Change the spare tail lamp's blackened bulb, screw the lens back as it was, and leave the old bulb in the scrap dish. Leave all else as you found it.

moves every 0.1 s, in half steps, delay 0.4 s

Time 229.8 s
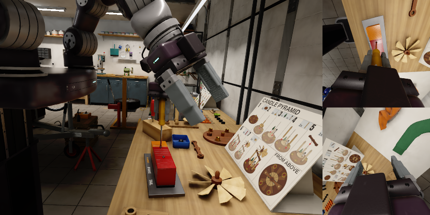C513 R524523332560579484440531426084e442429353 L504553417500600500591500459027e469437432

L496504502502616498500
L498504502502616500500
L498504504502616500500
L498504504502616500500
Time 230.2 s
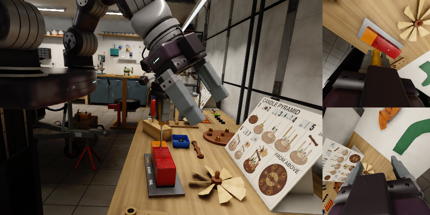C513 R524523332560579484440531426084e442429353 L504553418500600500542500409027e469437432

L498504504502616498500
L498504502502616498500
L498504504502616498500
L498504504502616498500
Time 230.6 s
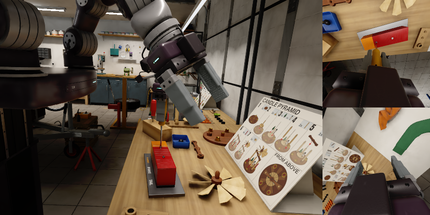C513 R524523332560579484440531426084e442429353 L504553418500600500451499413027e469437433

L498504502502614498500
L498504502502614498500
L498504502502616498500
L500504502502616498500
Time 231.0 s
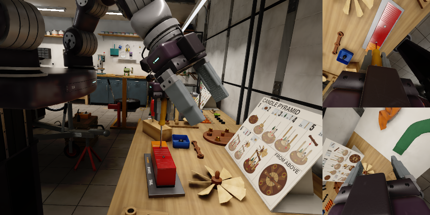C513 R524523332560579484440531426084e442429353 L504554418500600499403499478027e469437433

L500504502502616498500
L498504502502616498500
L498504502502616498500
L498504502500616498500
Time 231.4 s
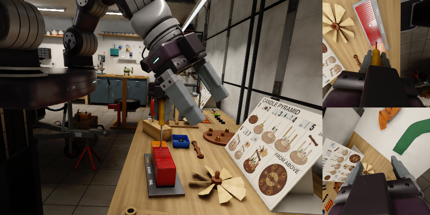C513 R524523332560579484440531426084e442429353 L504554418500600500412500548027e469437433

L498504502500608498500
L498498502500564498500
L498492502500510498500
L498492502500452500500
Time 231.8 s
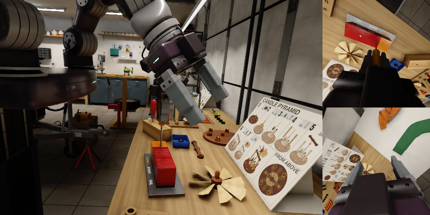C513 R524523332560579484440531426084e442429353 L504554418500600500477500597027e469438432

L498494502500410500500
L498496502500392500500
L498498502500388500500
L498498502498388500500
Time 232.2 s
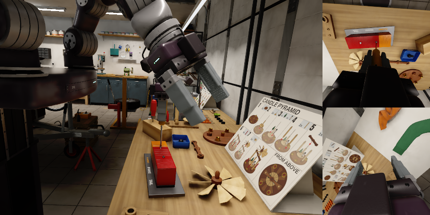C513 R525523332559579484440531426084e442429353 L504553418500600500499500600027e469437433

L496498502498388500500
L496498500498386502500
L496498500498386502500
L498498502500388502500
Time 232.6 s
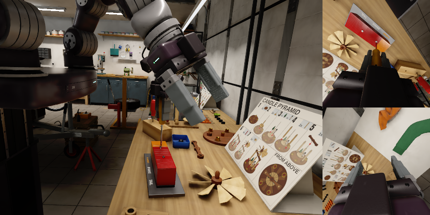C513 R524523332560579484440531426084e442429354 L504553418500600500427500568027e469437433

L498498502500388500500
L498498500498386500500
L496498500498386500500
L496498500498388502500
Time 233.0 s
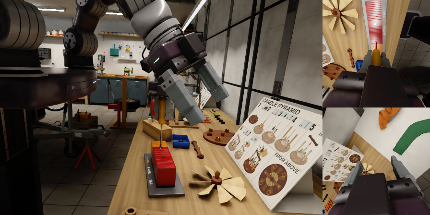C513 R524523332560579484440531426084e442429354 L504553418500600500400500492027e469437433

L498498500498388502500
L498500502498386500500
L498500502500386500500
L498498500500388500500
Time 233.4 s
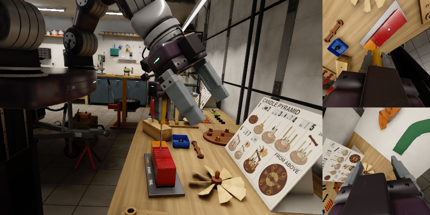C513 R524523332560579484440531426084e442429354 L503553418500600500439500420027e468437433

L498496498498388500500
L498498500498388500500
L498498502498386500500
L498498502498386500500
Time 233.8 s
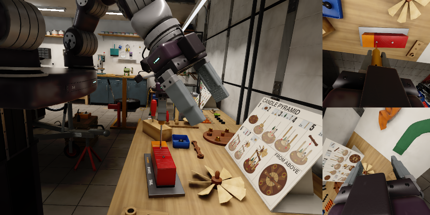C513 R524523332560579484440531426084e442429353 L503553418500600500508500400027e469437433

L498498500498392500500
L498498500500418500500
L498498500500448500500
L498498502500476500500
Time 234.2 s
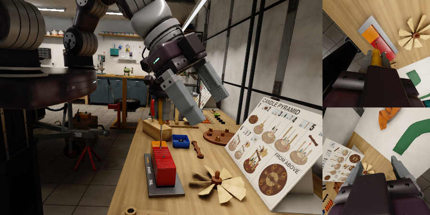C513 R524523332560579484440531426084e442429353 L504553418500600500585500448027e468437433

L498498502500492500500
hold
hold
L498504500
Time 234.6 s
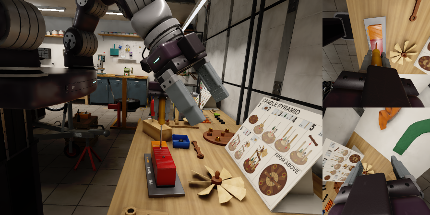C513 R524523332560579484440531426084e442429354 L504553417500600500599500488027e469437432

L498510500500504500500
L498508502500520500500
L498504502498544500500
L498504502500576500500
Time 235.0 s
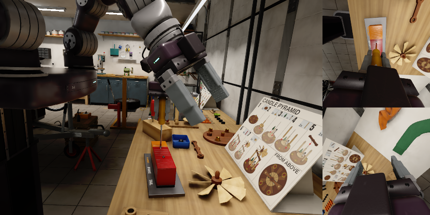C513 R524523332560579484440531426084e442429354 L504553417500600500599500489027e469437432

L498504502500600500500
L496504502502612498500
L496504502502614498500
L496504502502614500500
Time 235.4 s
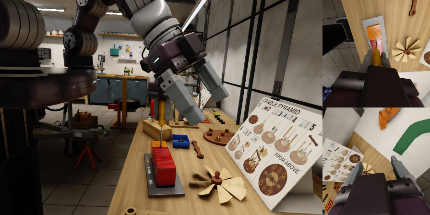C513 R524523332560579484440531426084e442429353 L504554417500600500591500459027e469437432

L498504504502614500500
L498504504500614500500
L498504504502614500500
L498504502502614498500
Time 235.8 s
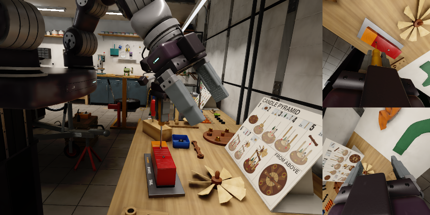C513 R524523332560579484440531426084e442429353 L504554417500600500542500409027e469437432

L496504502502616498500
L498504504502616498500
L498504504502614498500
L498504504502614498500
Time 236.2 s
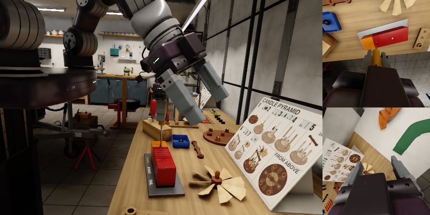C513 R524523332560579484440531426084e442429353 L504554418499600500452499413027e469438432

L498504502502616498500
L498504502502614498500
L498504502502614498500
L500504502502614498500
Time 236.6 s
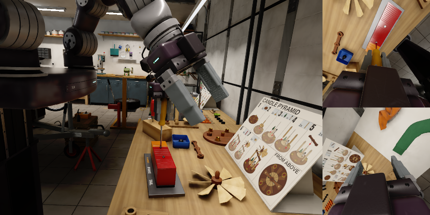C513 R524523332560579484440531426084e442429353 L504554418500600499406499467027e469437433

L500504502502616498500
L498504502502616496500
L498504502502614496500
L500504502502614498500
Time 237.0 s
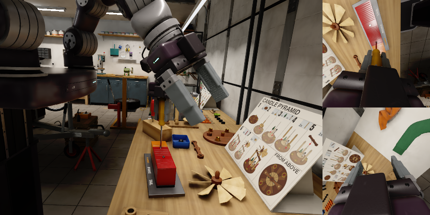C513 R524523332560579484440531426084e442429353 L504554418499600500418500557027e469438432

L500504502502606498500
L498498502500564498500
L498492502500510498500
L500492502500452500500
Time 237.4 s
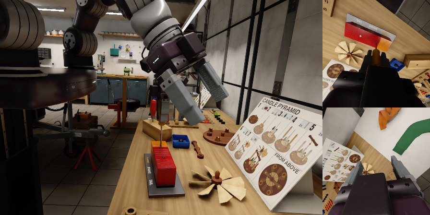C513 R524523332560579484440531426084e442429353 L504554418500600500487500599027e469438432

L498494502500412500500
L496496502498394500500
L496498502498390500500
L498498502500390500500
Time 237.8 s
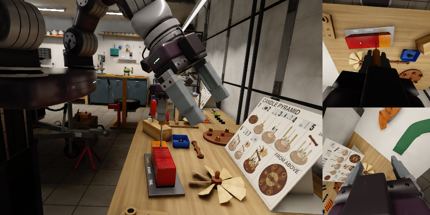C513 R525523332560579484440531426084e442429353 L504553418500600500499500600027e469437432

L498498502500390502500
L498498500498390502500
L498498502498390500500
L496498502500388500500
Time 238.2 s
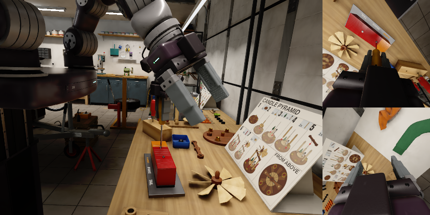C513 R524523332560579484440531426084e442429354 L504553418500600500435500576027e469437433

L496498502500388500500
L496498500498390500500
L498498500498390500500
L498500500498390502500
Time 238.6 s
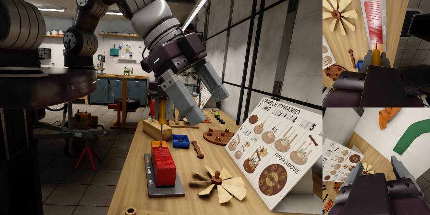C513 R524523332560579484440531426084e442429354 L504553418500600500400500495027e469437433

L498500500498390502500
L498498500498390500500
L498496500498390500500
L496498500498388500500
